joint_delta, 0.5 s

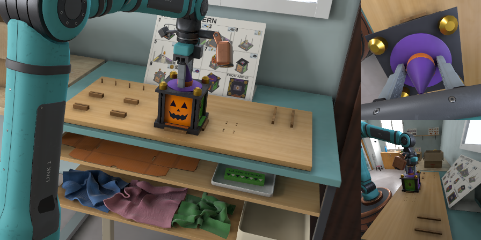R joints 9 6 97 0 77 81, 713 -100 159, 0 0 -100, 100 1 0, 54. Camera -422 -457 607, 86 27 -44, 33 -94 7

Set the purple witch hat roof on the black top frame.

R500477445500578500500
